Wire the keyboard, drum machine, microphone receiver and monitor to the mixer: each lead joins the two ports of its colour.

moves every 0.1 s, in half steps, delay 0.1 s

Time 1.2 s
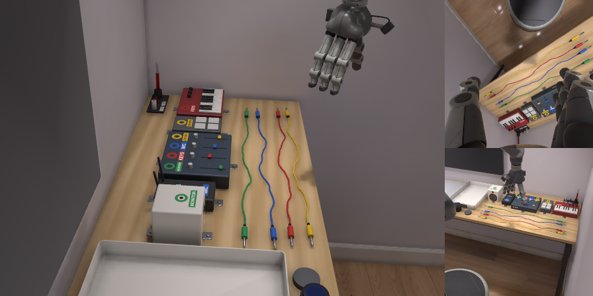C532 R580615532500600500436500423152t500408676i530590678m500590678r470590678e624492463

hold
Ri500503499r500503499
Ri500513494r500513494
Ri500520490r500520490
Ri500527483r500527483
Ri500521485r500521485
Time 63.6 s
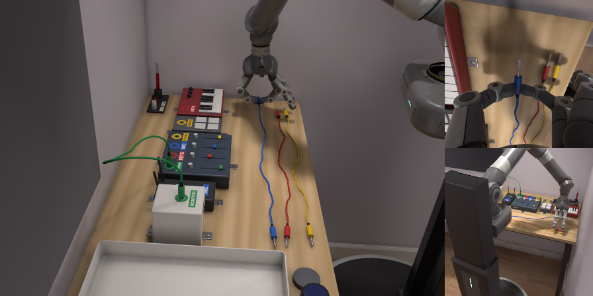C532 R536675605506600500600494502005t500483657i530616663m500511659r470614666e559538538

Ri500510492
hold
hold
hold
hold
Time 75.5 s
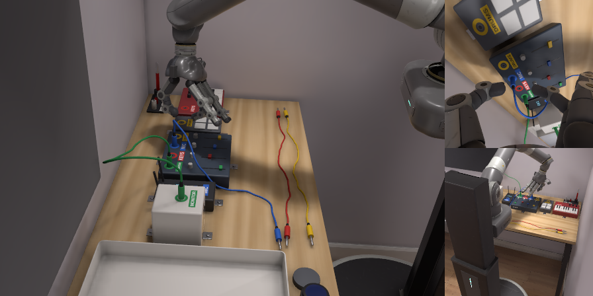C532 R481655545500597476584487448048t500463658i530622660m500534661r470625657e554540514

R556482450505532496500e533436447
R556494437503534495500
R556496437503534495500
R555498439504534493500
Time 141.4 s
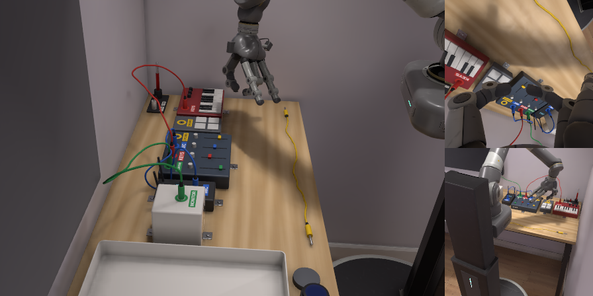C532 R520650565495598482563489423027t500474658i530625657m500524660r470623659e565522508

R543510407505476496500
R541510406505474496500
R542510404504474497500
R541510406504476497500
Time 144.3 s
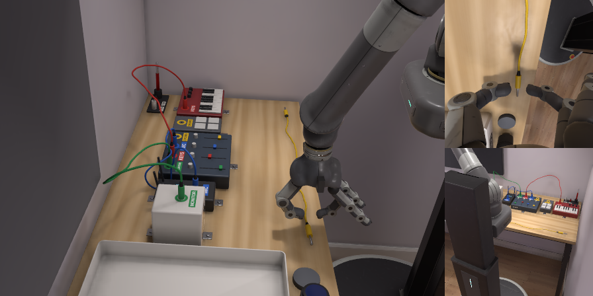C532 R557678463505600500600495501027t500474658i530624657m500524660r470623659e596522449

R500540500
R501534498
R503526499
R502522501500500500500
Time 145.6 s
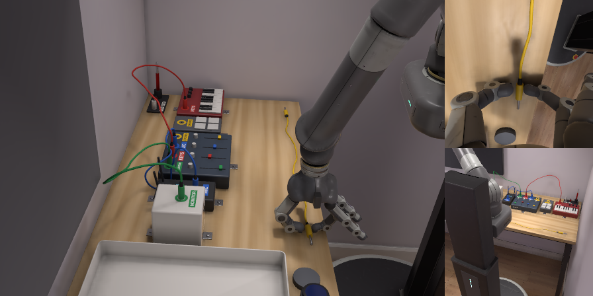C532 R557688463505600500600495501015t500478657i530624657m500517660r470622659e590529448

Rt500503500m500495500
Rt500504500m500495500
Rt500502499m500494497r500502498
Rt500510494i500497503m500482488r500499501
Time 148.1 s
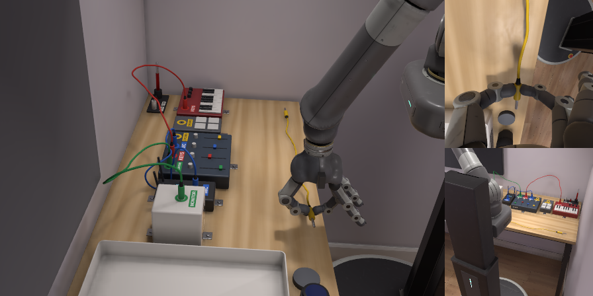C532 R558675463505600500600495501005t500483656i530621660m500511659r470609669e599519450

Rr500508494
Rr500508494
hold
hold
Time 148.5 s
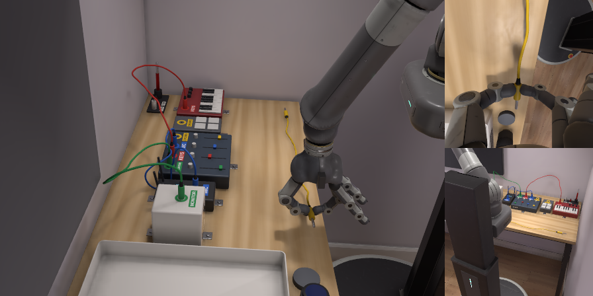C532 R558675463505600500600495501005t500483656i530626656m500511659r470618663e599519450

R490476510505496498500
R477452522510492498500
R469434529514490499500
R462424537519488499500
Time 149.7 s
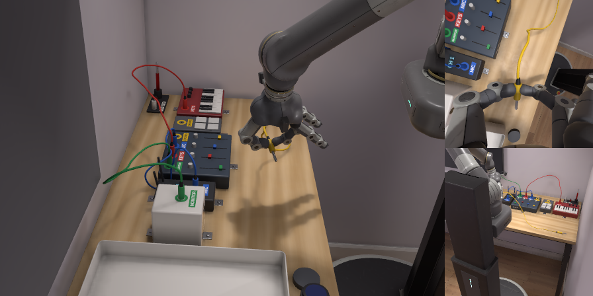C532 R529643492502593537597489524005t500483656i530626656m500511659r470620661e604521445

R433484575522486505500e469550477
R431486574521486507500e471558473
R432486572521486507500e470556480
R433486575521486507500e467562480
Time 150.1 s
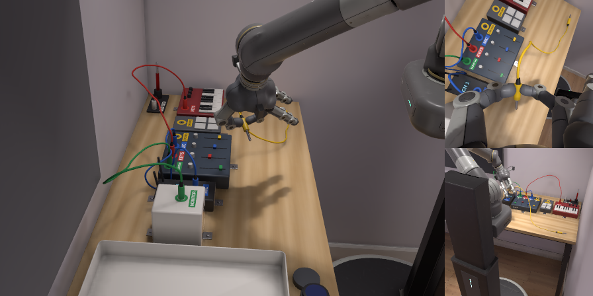C532 R514639509494586551594488531005t500483656i530626656m500511659r470620661e596532441

R433486575520486509500e465560486
R433486575519488510500e464552495
R433484575519488510500e463560496
R434484576519486510500e462560500
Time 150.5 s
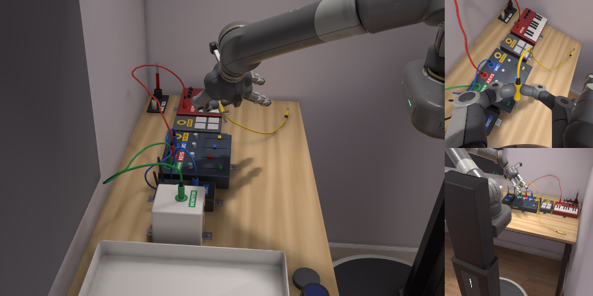C532 R498636526485577562592487538005t500483656i530626656m500511659r470620661e588545440

R433486575519486510500
R433488575519486510500
R433494575518486512500e460556515
R433500571518488514500e460568515
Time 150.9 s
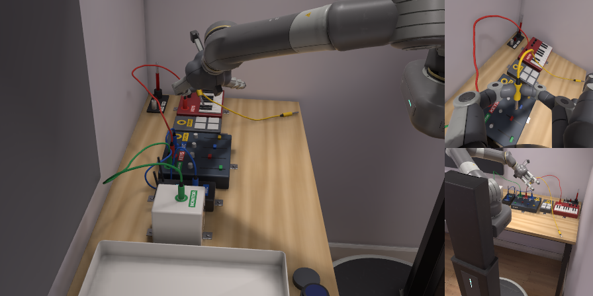C532 R483632543473566570588487546005t500483656i530626656m500511659r470620661e578556443

R438522560518488512500
R447548549517488511500
R462570529510490510500
R476582510507492508500
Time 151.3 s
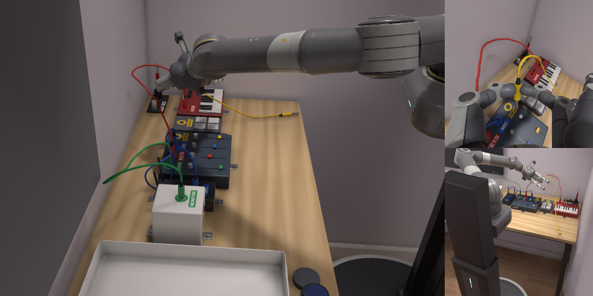C532 R469641556462554575585488552005t500483656i530626656m500511659r470620661e570573447

R488584498506494506500
R496580491504496505500
R501562489503498504500
R506542492
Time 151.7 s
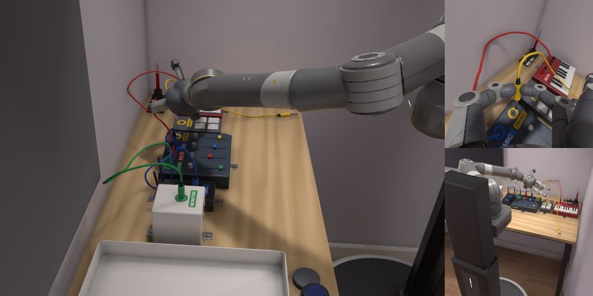C532 R467657555458550576584489553005t500483656i530626656m500511659r470620661e571590447

R506522494
R502508496
hold
R500500500
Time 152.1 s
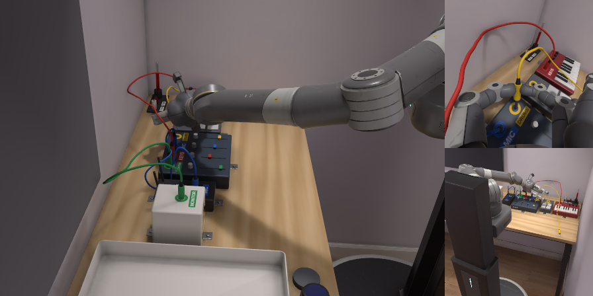C532 R468661554458550576584489553005t500483656i530626656m500511659r470620661e572592446

hold
hold
hold
hold
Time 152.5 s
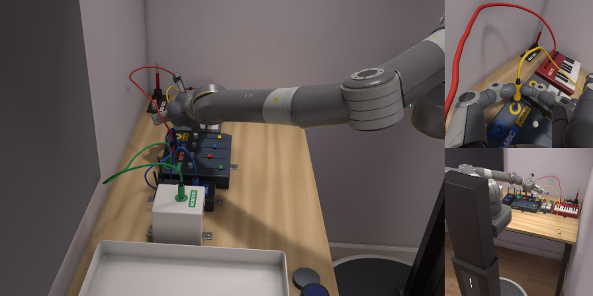C532 R468661554458550576584489553005t500483656i530626656m500511659r470620661e571592446

hold
R497514505
R497528510
R497528510
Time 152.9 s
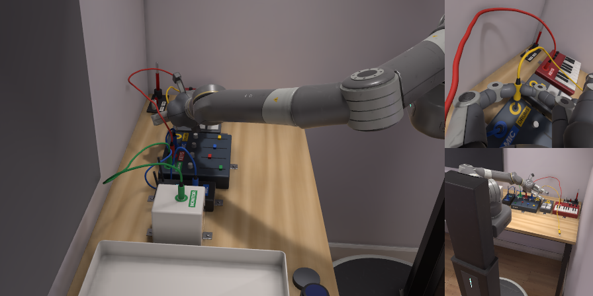C532 R467663555458550576584489553005t500483656i530626656m500511659r470620661e571595448

R497520505
R499514502
R500512500
R500510500
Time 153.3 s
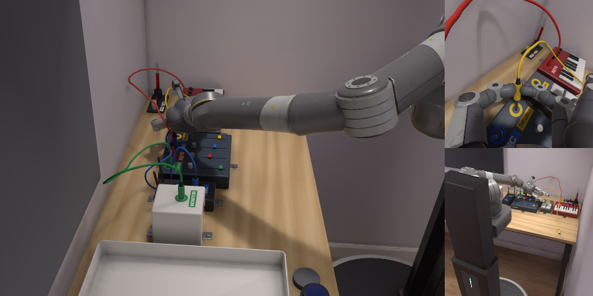C532 R467667556458550576584489553005t500483656i530626656m500511659r470620661e571598449

R500508500
R502504496
R504502493
R507500490495500497500
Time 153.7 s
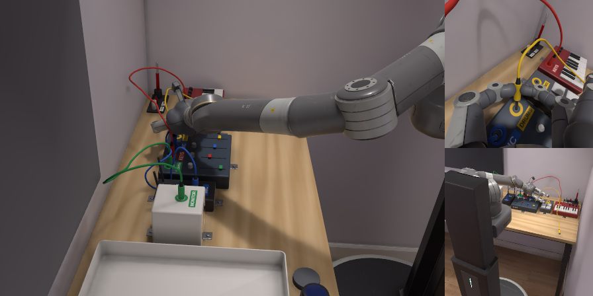C532 R467668555458550576584489554005t500483656i530626656m500511659r470620661e571598448

R508498489489500494500
R510500485480502491500
R512500482471504487500
R514500482467504485500
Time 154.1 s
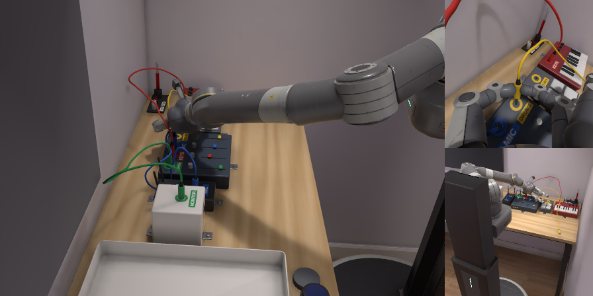C532 R469667553461560570584491554006t500483657i530626656m500512660r470620661e566582451

R514502482465502486500e466372564
R513504484462502486500e468380578
R510506490464502487500e471402584
R506508494466500487500e474424588
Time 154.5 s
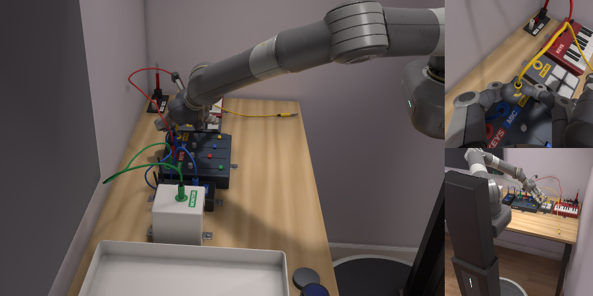C532 R472669549471581551584497554006t500482658i530626656m500512661r470620661e559558466

R504508497468500488500e478444584
R501512498480500491500e484474555
R501514498
R499510497
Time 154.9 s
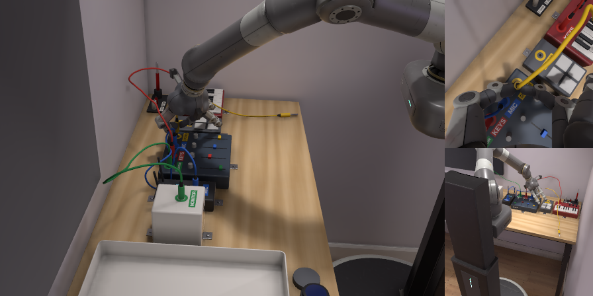C532 R473670549476589538584500554006t500482658i530626656m500512661r470620661e556551477

hold
hold
R501504498t500511494m500481489r500503497
R500500500498500499500t500501500m500499500r500499500
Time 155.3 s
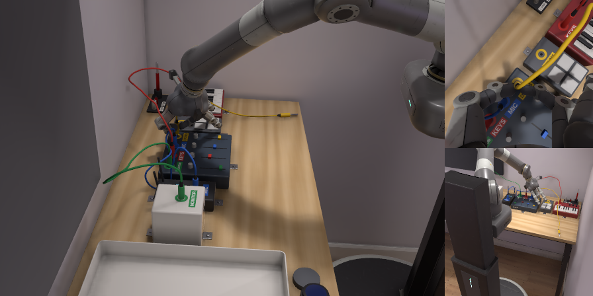C532 R473670549476589538584500554006t500482658i530626656m500512661r470621661e556551478

R498500499495502493500t500498500m500501500r500500501
R496500503490502485500t500497500m500503500
R494498506484502480500t500495500m500504500
R495496509482504479500t500493500m500510500r500501499
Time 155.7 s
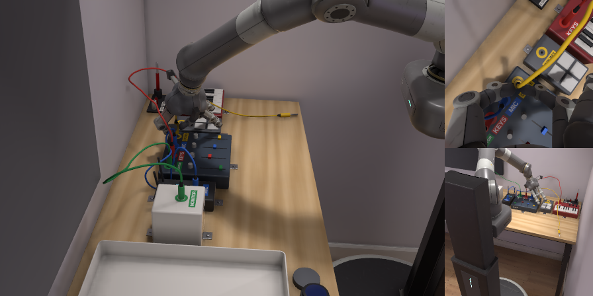C532 R472670549485594532585495553011t500480658i530626656m500514661r470621661e554552484

R495496509484504480500t500495500i500499501m500511499r500502498
R496496507487502482500t500498500m500506499r500503497
Rr500503497
Rm500499500
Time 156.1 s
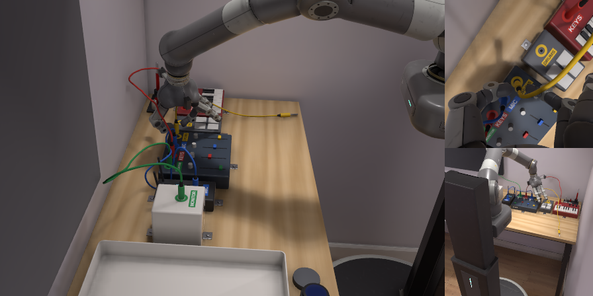C532 R472669550497597524585490552024t500475658i530625656m500523660r470623659e550555494

R500498500
hold
hold
Rr500501500
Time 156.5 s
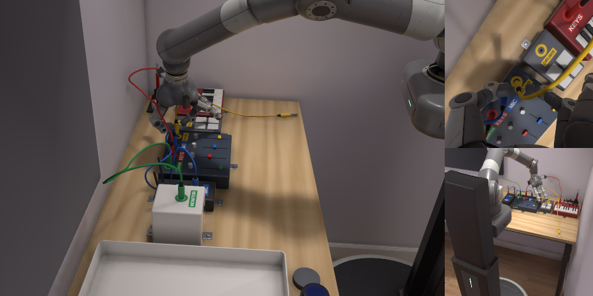C532 R472669550497597523585490552023t500476658i530625657m500522660r470624657e550555494

Rt500505500m500495500
hold
Rm500495500
Rt500503500m500495500
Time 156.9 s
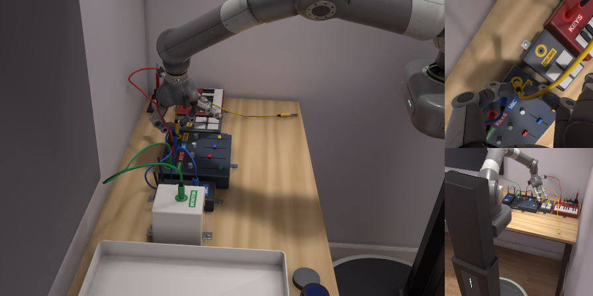C532 R472669550497597523585490552015t500480658i530625657m500518660r470625657e550555494

Rt500503500m500495500
Rt500503500m500495500
Rt500503497i500498501m500494496r500498501
Rt500511492i500495505m500481487r500495504
Rt500518487i500493506m500470477r500493506
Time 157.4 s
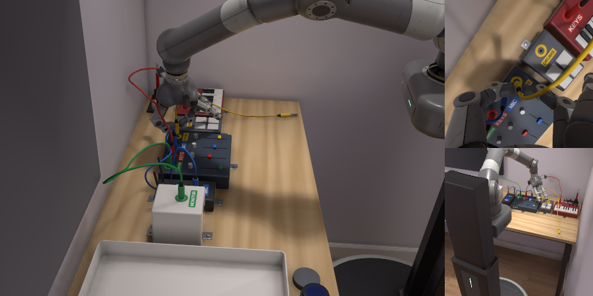C532 R472670550497597523585490552009t500482657i530623658m500514659r470622659e550555494

Rt500520487i500492506m500469477r500492506
R504500502t500521486i500492506m500468477r500492506
R505504503t500521487i500492506r500492506
R508510502i500492505r500492505
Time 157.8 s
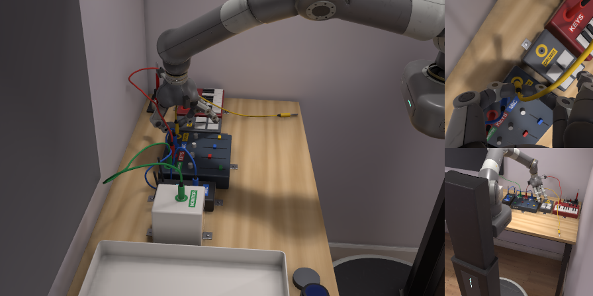C532 R471670550497597523585491552007t500482657i530613666m500513659r470613666e550555494

R508516502499500497500i500492505r500492505
R508522502i500492505r500492505
R507524504i500492505r500492505
R508530502i500492505r500492504
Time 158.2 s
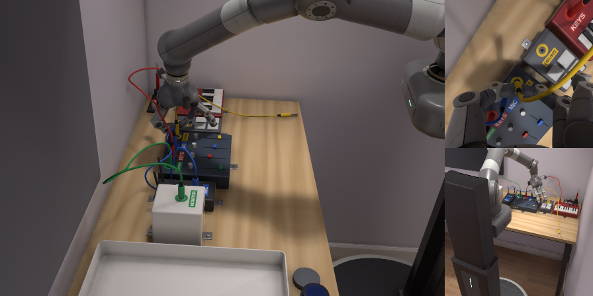C532 R472671550496597523585491552008t500482657i530603672m500513658r470603672e550555494

R508534502
R506534501i500497501m500468478r500495502
R508532502
R508532502
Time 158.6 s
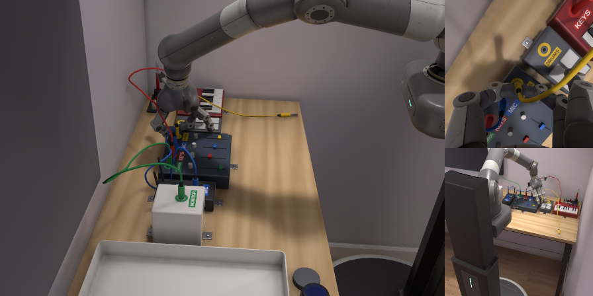C532 R472673550496597523585491552008t500482657i530597675m500513658r470596675e550557494

Ri500498501m500468478r500498501
R508526502
R506516501
R506510501
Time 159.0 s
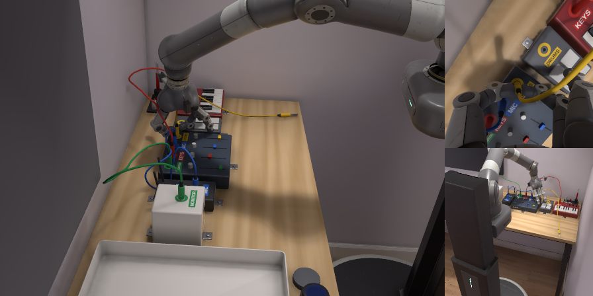C532 R472673550496597523585491552008t500482657i530596676m500513658r470595676e550557494

hold
hold
R502506501t500517490m500475484
R500500500t500506497m500490496
Rt500499500m500499500
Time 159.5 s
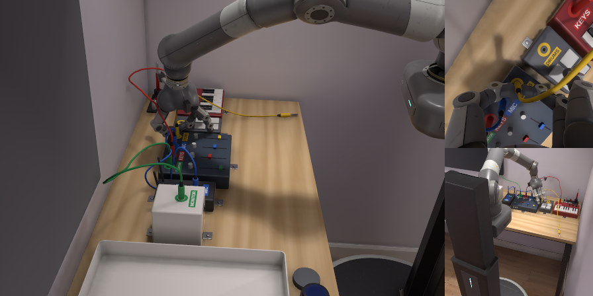C532 R472673550497597522585490552008t500482657i530595676m500513658r470595676e550557494

R500500500t500498500m500501500
Rt500497500m500502500
Rt500496499m500503499
Rt500492501i500514492m500509500r500514492
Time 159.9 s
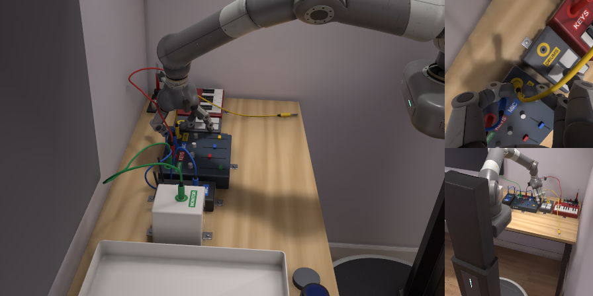C532 R472673550498597523585490552014t500478657i530595676m500516659r470595676e550557494

Rt500494501i500520488m500510501r500520489
Rt500497500i500520487m500506501r500520488
Ri500515489m500502501r500516489
R501498498i500511492r500511492
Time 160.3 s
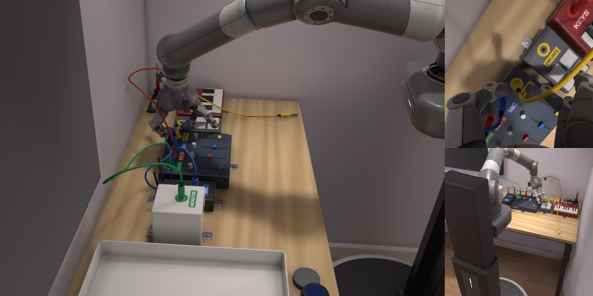C532 R472673550498597523585490552027t500473658i530615664m500524660r470615665e550557494

R505484491r500507494
R512470482t500500501i500504497r500503497
R519454469r500503497
R525444461
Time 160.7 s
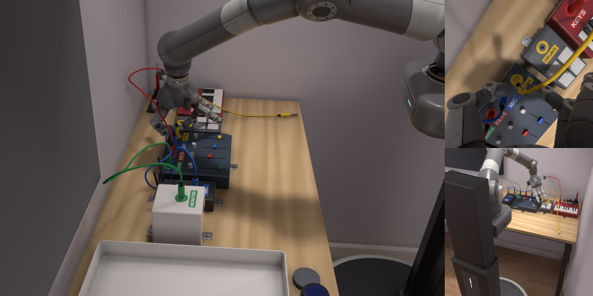C532 R474668547498597523585490552027t500473658i530624657m500524660r470621660e552551490

R535434455500504500500
R547432455498508499500
R561436458499512497500
R575446465499520497500t500501500
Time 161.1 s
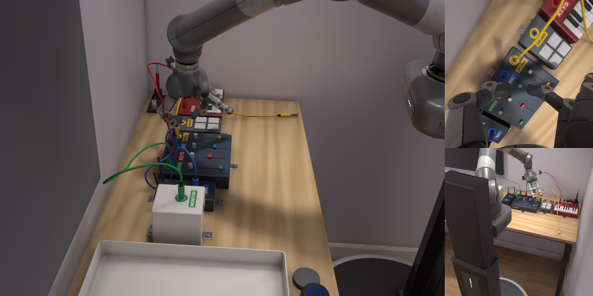C532 R483654537498597522587491549027t500473658i530625657m500524660r470622659e562536480

R583452472496526498500
R586456478496528498500
R583464492497530496500
R579474508496534495500
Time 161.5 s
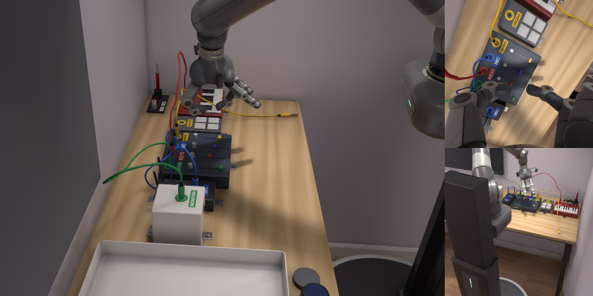C532 R501643532502598520595492531027t500474658i530625657m500524660r470622659e573523474

R568488525495536497500
R560498541496536498500
R551504552496536498500
R548508555496536500500
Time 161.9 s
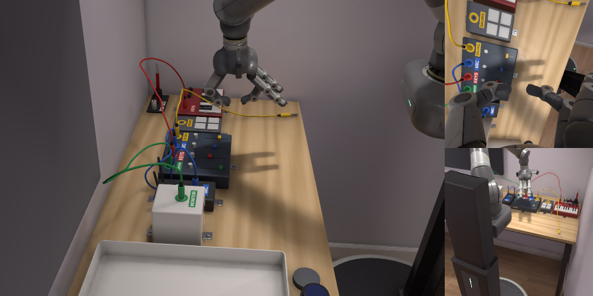C532 R516641538507598516600492505026t500474658i530625657m500524660r470622659e576519477

R545508556496534500500
R547508557497534501500
R545508556497534501500
R545508556497534501500
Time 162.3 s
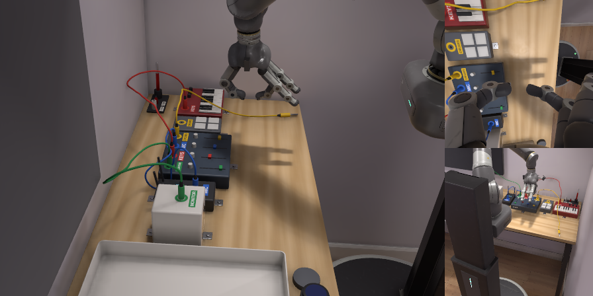C532 R526643550510599510597492478026t500474658i530625657m500524660r470622659e573518484

R545508556497534501500
R547510557496534503500
R545510556496534503500
R545508556497536501500
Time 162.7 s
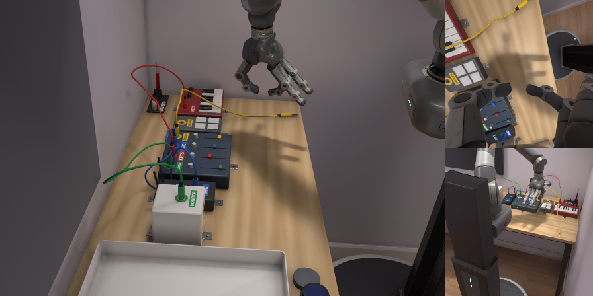C532 R536645563511599505588493453026t500474658i530625657m500524660r470622659e570518493

R543510555499534502500
R541514556498534504500
R540518557498534504500
R537524558498534504500
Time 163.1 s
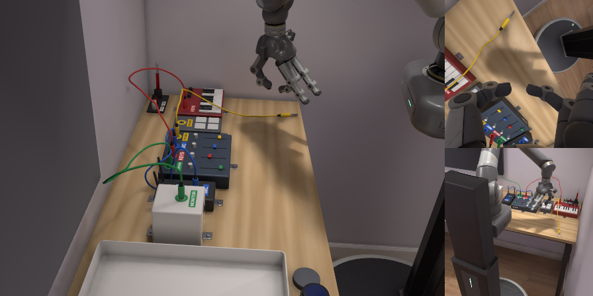C532 R547649577509600499570493429026t500474658i530625657m500524660r470622659e567520503

R532528558498534504500
R529530561498534504500
R525538563500534504500
R519546562500534504500
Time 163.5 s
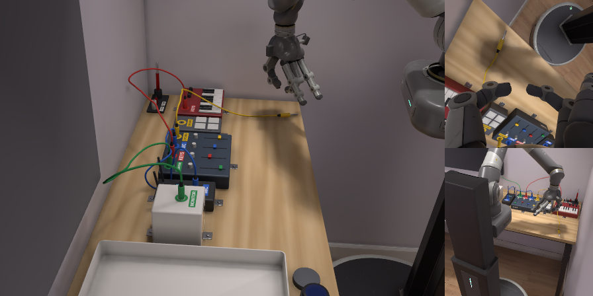C532 R553655589506600496551493414026t500474658i530625657m500524660r470622659e562525517

R517550561501534503500
R513554561501534503500
R511560551500528504500
R510562537500520504500
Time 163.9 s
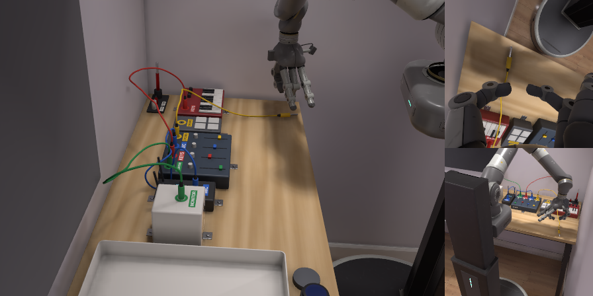C532 R556667602503600494527494404026t500474658i530625657m500524660r470622659e558536532

R506552523501512503500
R502538513502506501500
R501520503
R500506500
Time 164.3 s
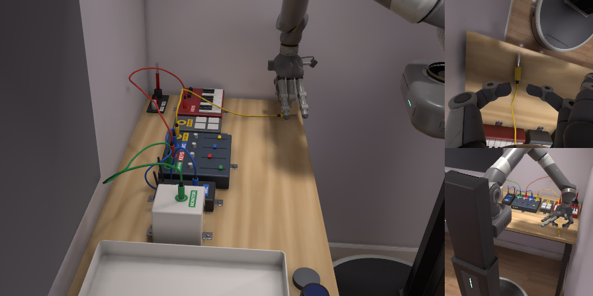C532 R557678607501600494519494402026t500474658i530625657m500524660r470622659e557542538

R500500500502500501500
hold
hold
R500518500
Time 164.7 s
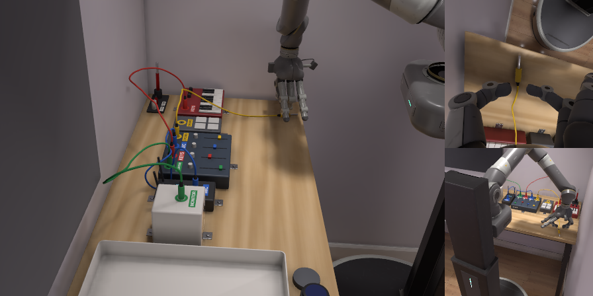C532 R557678607501600495519495402026t500474658i530625657m500524660r470622659e557542538

R500536500500502500500
R499538502
R500534500
R501528498
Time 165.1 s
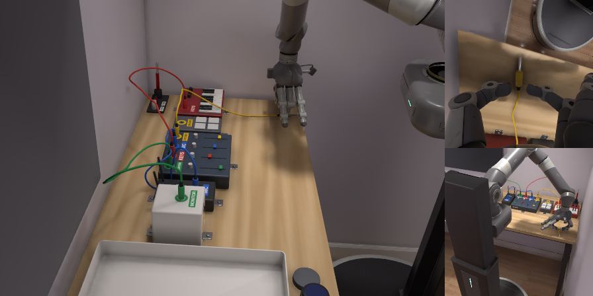C532 R557685607501600495518495402026t500474658i530625657m500524660r470622659e555547540

R501522498
hold
R501504498
Rt500499501
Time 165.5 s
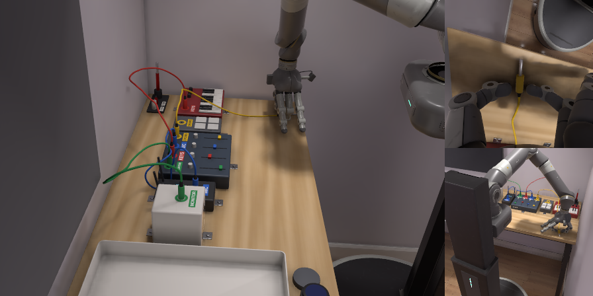C532 R557688607501600495518495402026t500474657i530625657m500524660r470622659e555549541

hold
Rt500503501m500496500r500502498
Rt500504501m500495500
Rm500495500
Rt500503500m500495500
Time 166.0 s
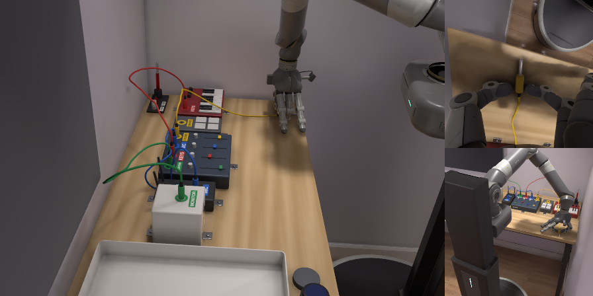C532 R557688607501600495518495402020t500477658i530625657m500520660r470622660e555549541

Rt500503500m500495500
Rt500503500m500495500
Rt500503501m500495500
Rt500503501m500495500
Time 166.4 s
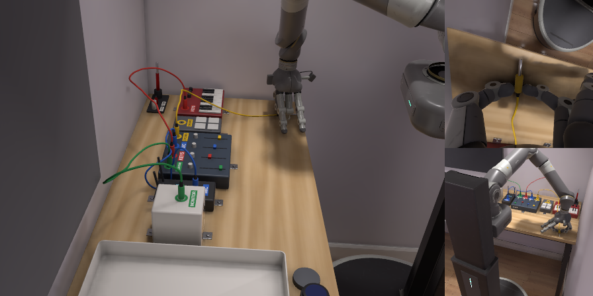C532 R557688607501600495518495402011t500480657i530625657m500514660r470621660e555549541

Rt500499500m500499499
Rt500507496i500498502m500487492r500501499
Rt500515491i500494505m500475482r500498502
Rt500521487i500491508m500469476r500494505
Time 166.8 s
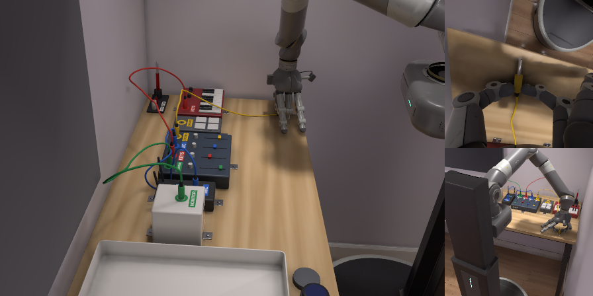C532 R557689607501600495518495402007t500481657i530624658m500512659r470620661e555549541

R500500500i500492507r500492506
R500494500t500521488i500492506m500469477r500492506
R500486500i500492506r500494504
R500476500m500468477r500494504
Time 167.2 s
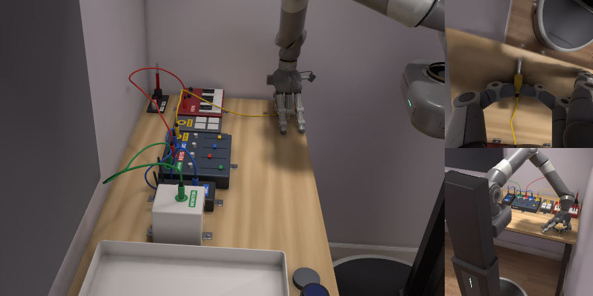C532 R557688607501600495518495402005t500483656i530612668m500511659r470612667e555548540

R500466500t500520487i500498501m500468476r500494504
R500458500r500494504
R500454500
R500460500i500497502r500498501
